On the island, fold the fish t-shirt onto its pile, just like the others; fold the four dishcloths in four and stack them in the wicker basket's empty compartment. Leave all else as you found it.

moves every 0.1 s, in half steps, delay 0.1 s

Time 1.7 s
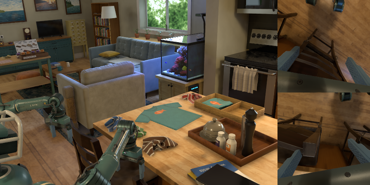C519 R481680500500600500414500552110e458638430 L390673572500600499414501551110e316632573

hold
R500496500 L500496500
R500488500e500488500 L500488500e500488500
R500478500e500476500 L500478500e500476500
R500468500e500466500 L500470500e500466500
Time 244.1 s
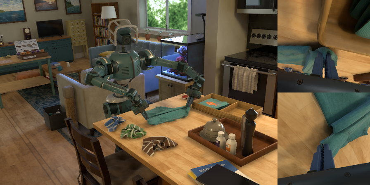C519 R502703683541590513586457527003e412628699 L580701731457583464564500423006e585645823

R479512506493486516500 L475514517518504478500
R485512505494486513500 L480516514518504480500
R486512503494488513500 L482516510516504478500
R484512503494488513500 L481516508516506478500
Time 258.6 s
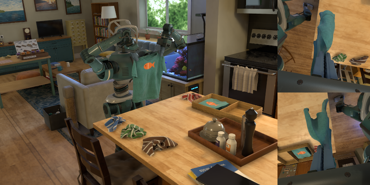C519 R490611735531593522441500581003e407593712 L534611767470593478559500419003e580600835

hold
hold
hold
hold
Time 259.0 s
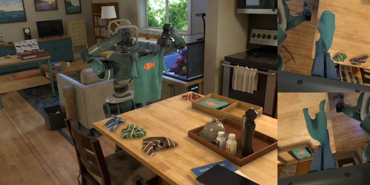C519 R490611735531593522441500581003e407593712 L534611767470593478559500419003e580600835

hold
hold
hold
hold
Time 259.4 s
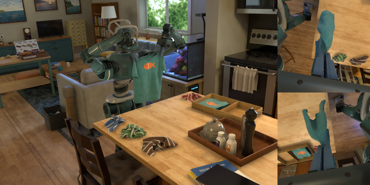C519 R491611735531593522441500581003e407593712 L534611767470593478559500419003e580600835

hold
hold
hold
hold
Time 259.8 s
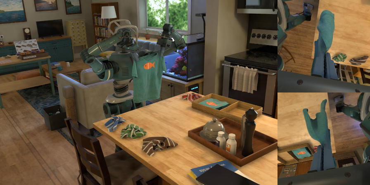C519 R491611735531593522441500581003e407593712 L534611767470593478559500419003e580600835

hold
hold
hold
hold
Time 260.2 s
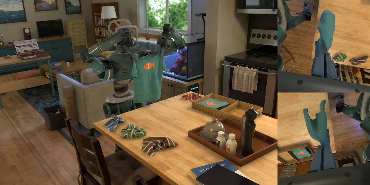C519 R491611735531593522441500581003e407593712 L534611767470593478559500419003e580600835

hold
hold
hold
hold
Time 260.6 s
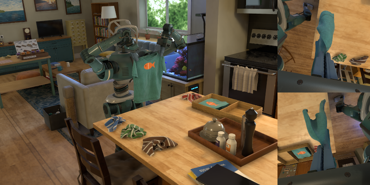C519 R491611735531593522441500581003e407593712 L534611767470593478559500419003e580600835

hold
hold
hold
hold
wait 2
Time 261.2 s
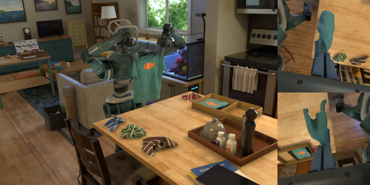C519 R491611735531593522441500581003e407593712 L534611767470593478559500419003e580600835

hold
hold
hold
R489506514 L489504514
R477510527 L478510531
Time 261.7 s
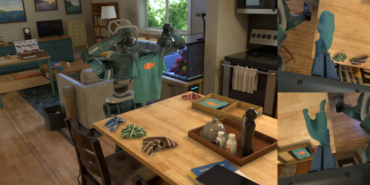C519 R490612736530593522441500581003e406593712 L533612768470593478559500419003e581600836

R472512534 L474512536
R472512534 L474512536
R474514532e477500507 L476512533
R474514532 L476512533e501500524
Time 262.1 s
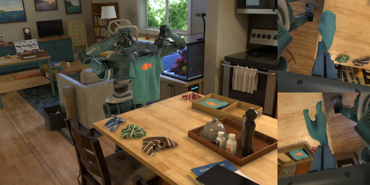C519 R484614744531593522441500581003e401594712 L528614776470593478559500419003e582602840

R474514532 L474512536e501500524
R474516532 L476516535e502502522
R477528527498500502500 L479528529
R482540522497500505500 L484540523504502497500
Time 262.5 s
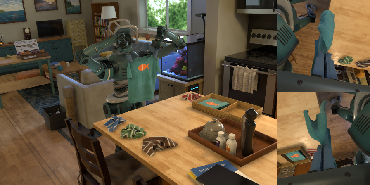C519 R478619751530593522441500581003e397595713 L522619783470593478559500420003e582602845

R485548519497500505500 L486548521503502495500
R487548517497500505500 L487548519503500495500
R493552507 L494552509
R501556496498500502500e497514494 L504554497502500498500
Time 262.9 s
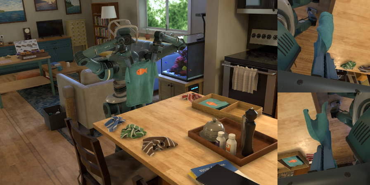C519 R476629755528594520441501581003e396597712 L519629787473594480559500419003e583605847

R506558491498500502500 L509556492504500497500e507518503
R506556489498500502500 L507558493e505516503
R506556489497500505500 L507556493502500498500
R508554488 L508554490502500498500
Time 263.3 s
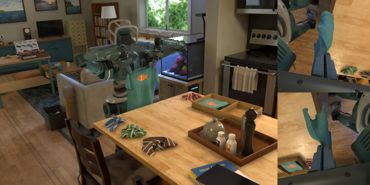C519 R477642753526595519441500581003e396601710 L521642785474595481559500419003e585610847

R518544476 L518544478502500498500
R527532462498500502500 L528532464502500498500
R530526457 L530526457502500498500
R530524457496500503500e521504492 L532526457501500496500
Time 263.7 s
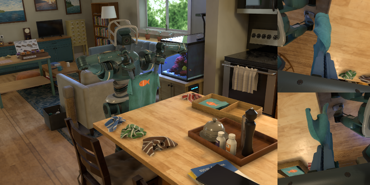C519 R482650746524595518441500581003e400604707 L526650778476595483559501419003e586614844

R530524457e521502494 L530524457
R530524457498500502500 L530524457502500498500
R532524455498500502500 L532524457
R532524455 L532524457502500498500
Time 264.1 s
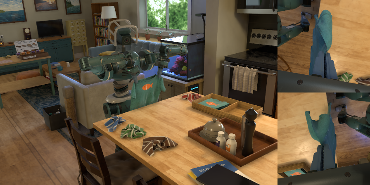C519 R489655737523596517441500581003e404606705 L532655769477596484559500419003e587616838

R530524457498500502500 L531524459e497504476
R531524459 L529524460501500496500
R531524459496500503500 L531524459
R530526457e526504495 L531526459
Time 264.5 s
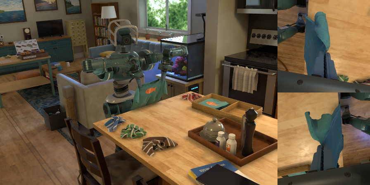C519 R495661728521596516441500581003e410609703 L539661760479597485559500419003e586618833

R529530460498502500500 L531530459500498498500
R527532462496502501500 L527534462499498496500
R527534462496502501500 L527534462499498496500
R529534462496504501500 L527534462499498496500
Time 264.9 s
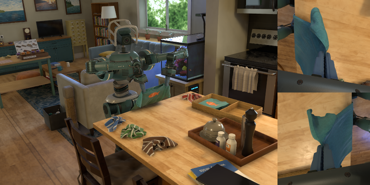C519 R502668719521597514442501581003e416611702 L545668751481597485560499420003e586621828

R529536462 L527536462499496496500
R527534462496502499500 L527536462499496496500
R527534462496504499500e524510497 L527536462e493508477
R527534462496504501500e528510499 L527534462499498496500
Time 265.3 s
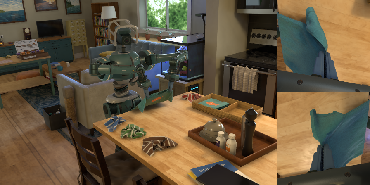C519 R508676711521597511444503583003e422615701 L551676743483597484562498421003e585624822

R527534462496502501500e530514498 L530534464499496496500
R527536462496502501500e530518498 L527536462499496496500
R527536462496504501500e531516500 L527536462499498496500
R527534462 L527534462499498496500
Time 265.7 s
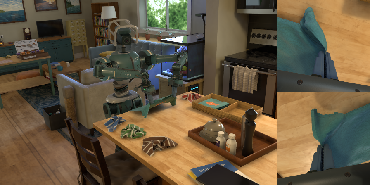C519 R514684702520598508446504584003e429618701 L558684734486598484563496423003e583627816

R529534462496504501500 L527534462499496496500
R529534462494506501500 L527534462501494496500
R527532462494506503500 L527534462501494494500
R529532462496506503500 L529534462501494494500
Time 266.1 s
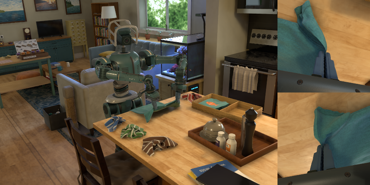C519 R520691694519598504449506586003e437623701 L564691726490598484566494425003e580631808

R529534462496506501500 L529534462501494496500
R529534462494506501500 L527534462501492496500
R527532462494508503500 L527534462501492494500
R527534462494508503500e548522515 L527534462501494494500
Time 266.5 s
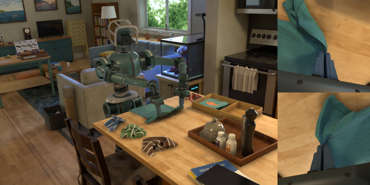C519 R526699685517599500453508588003e446629703 L570699717495599484570493429003e575635800

R529532462494508503500e553520520 L527532462501494494500
R529532462495508505500 L527530462503490493500
R527532462495510505500 L527530462503490493500
R526528464494510503500 L526526464503492493500
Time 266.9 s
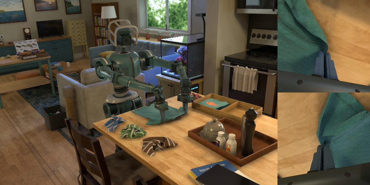C519 R533706677513599496458509590003e459635709 L576705709500599486573491433003e566640790

R516518478 L517516480
L507504495
L502500502500498498500
hold
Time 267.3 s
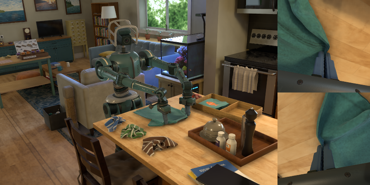C519 R535708674513599494460511591003e463638712 L578707706502599487575490434003e562642786

hold
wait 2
L502500500
hold
hold
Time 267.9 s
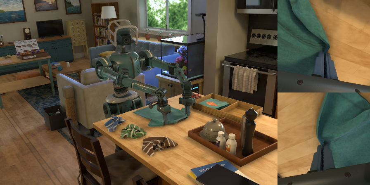C519 R535708674513599494460511591003e463638712 L579707706502599487575489434003e562642786

hold
R501498496496500499523 L504498497497500496523
R503498493493502497500 L505496495495500495500
hold
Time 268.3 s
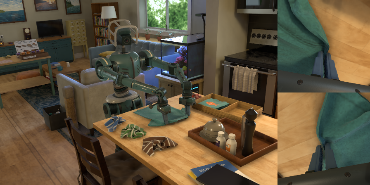C519 R535708673514599491461513591017e462637712 L579707706504599485575487435014e562641786

R502500500498500500500
hold
hold
hold
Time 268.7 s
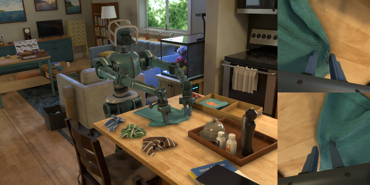C519 R535708673513599490461514591026e463637712 L579707706505599485574486435026e563641786

R504498489493500497500 L509498492495498493500
R508496480486502493500 L517496484489498488500e505486505
R509494476484502491500 L519496482487498486500e507490503
R509492476484502493500 L517492482487498488500e507494507
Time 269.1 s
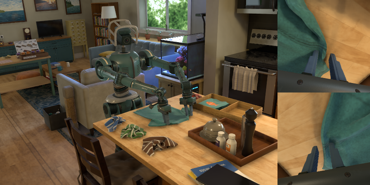C519 R537707670517597482462523590026e461636711 L582706703512597479574477437026e564640787

R507484484491506496500 L508486490493496495500
R501474494499510496500 L503476495496490501500
R498468498504512497500 L500472498497488505500
R497468496506512497500 L499470496499488506500
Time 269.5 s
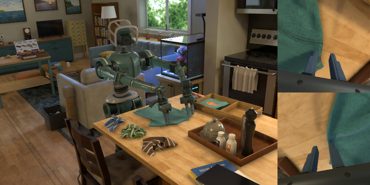C519 R537702667519596478469527591026e460633710 L583702701515596475577473443026e565638788

R497470496506512497500 L499472496499488506500
R497472496506510497500 L498474498499490504500
R500482498504506497500 L500484500498494502500
R500494500
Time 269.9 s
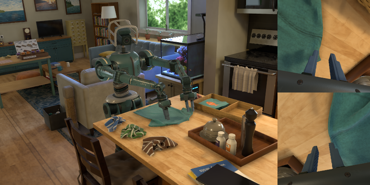C519 R537696667520596481476524594026e459631710 L583696701513596475582476449026e564635788

hold
hold
R486496503502512500506e489482494 L478494512500488502506
R474492505506524497500 L454490527501476506500
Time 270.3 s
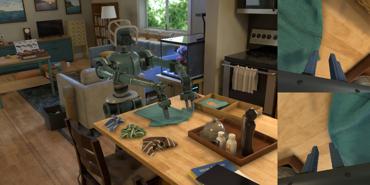C519 R536696667519596481480523595026e458629709 L581696702513596476584477452031e566634789

R469490506507528496500 L447486533499470506500
R469494506509528496500 L447488531499470506500
R471492506509530496500 L447490529500472508500e513478516
R471490506507530496500 L447490531502472508500e509476513
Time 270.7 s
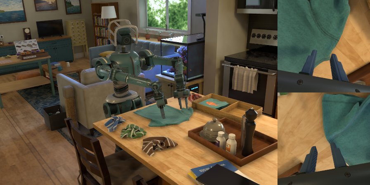C519 R529694668519597482502518598032e451626706 L570694709513597478594481472032e570630794

R471492506508528498500 L447488533502470508500e506476509
R471492506510528498500 L447488531500470508500e506482509
R471492506509528496500 L447490531499470506500
R470492504507528496500 L447488531501470506500
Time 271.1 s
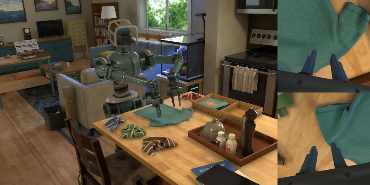C519 R522693670517597485524511596032e444623703 L558692716513597481599485494032e572625796

R469492506507528496500 L447488531502472508500
R471494508507528496500 L447490529502472508500
R478496504506524497500 L436496525499474506500
R484500503504520497500 L424504519499480504500e484490483
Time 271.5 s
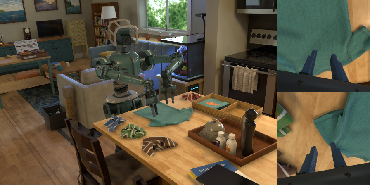C519 R516691671517598486544505590032e438621702 L545690722513598484598490515032e571623796

R487504505504518497500 L420506518500482502500e477490474
R486506503504518497500 L420506518500480502500e474494472
R489506504502518498500 L420506518501480504500e472496471
R489504504501518496500 L420506518499482504500
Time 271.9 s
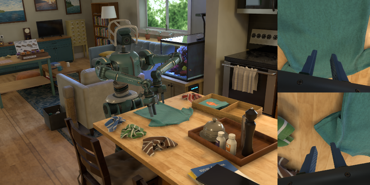C519 R513692672517597485556502583032e435620701 L527691726513598486595491530032e566622790

R487502505503518495500 L420506518498482502500
R487504505504518497500 L420506518500480502500
R486504503502518498500e490492500 L420506516501480504500
R486504503502518498500e488490500 L420506518501482504500
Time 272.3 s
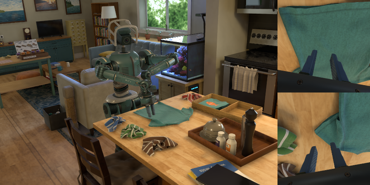C519 R510693673518597485568499574032e431619701 L510692730514598487590493543032e558622783

R487502505501518496500e487494498 L420506520500482502500
R487504505501518496500e487496498 L420506518498482502500
R487504505504518497500e488494500 L420506518499482504500
R489504504504518497500e490496500 L426506517501482504500
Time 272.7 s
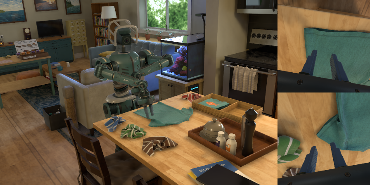C519 R508694674518597484577496563032e428618701 L492694733514598489583494555032e547623776

L455504511500488502500
hold
R500500500500500500500 L500500500
R500500500
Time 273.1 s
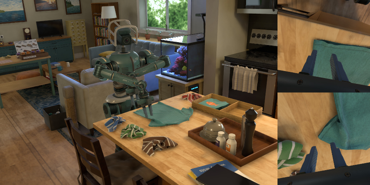C519 R507694674518597484580495560032e427617701 L486694735514598489580495560032e543623774

hold
hold
L500500498
hold
hold
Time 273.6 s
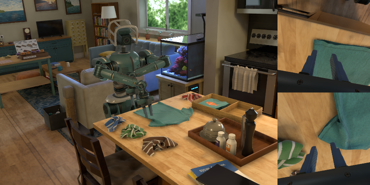C519 R507694674518597484580495560032e427617701 L486694734514598489580495560032e542623774

hold
R502518498 L495518493500498500500
R503536495 L487534486500496500500
R505542493 L485542485500496500500e473516487
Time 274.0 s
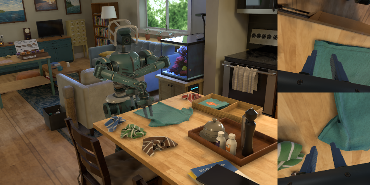C519 R507698674518597484580495560032e428620700 L485698733514598490579495561032e540626773

R505538495 L487538486500496500500e475516489
R504532497 L492530491
R500526500 L498522498
R500520500 L498518500
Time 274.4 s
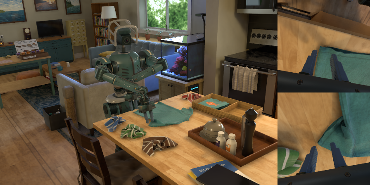C519 R508705673518597484580495560032e430624700 L483705731515598490578495562032e537629771

R500520500 L500518500
R500522500 L500518500
R500520500 L500518500
R500512500 L500510500
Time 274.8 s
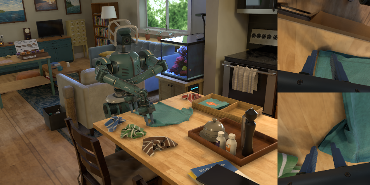C519 R508710673518597484580495560032e431626700 L483709731515598490578495562032e537631771

hold
hold
R500502500
L500502500
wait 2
R502502500500500500493 L502502500500500500493
R502502502 L502502502
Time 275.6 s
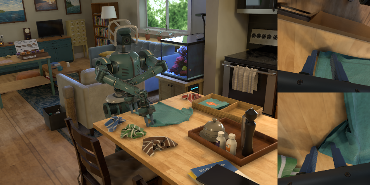C519 R508710673518597484580495560027e431626700 L483709731515598490578495562027e537632771

R502502502500500500493 L502502502500500500493
R502502502 L502502502
R502504502500500500493 L504502501500500500493
R504504501 L505502503
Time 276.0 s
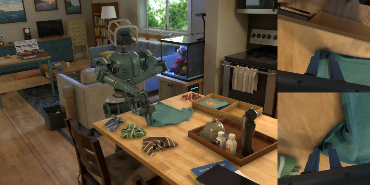C519 R508710674519597484580495560013e432626700 L484709732515598490578494562014e537631771

R502504502500500502495 L505502503500500500495
R502504502
R502504500500500500497 L502504500500500500497
hold
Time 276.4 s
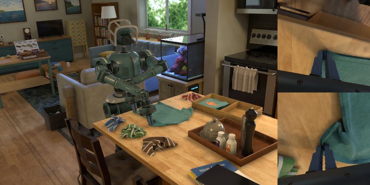C519 R509710674518597484580495560003e432626700 L484709732515598490578494562003e538631771

L502504500500500500497
hold
R500504500500500500497
R502494502 L502500500500500500504
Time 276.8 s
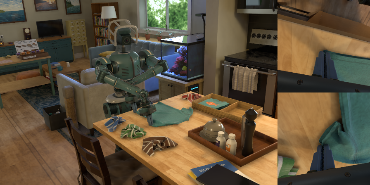C519 R509710674519597484580495560003e432626700 L484709732515598490578494562003e538631771

R507474505 L504494501
R514456507502500498504e503474504 L507488503500500498500
R514448509 L505482503501498496500
R521446514502500500500 L507482505501498496500
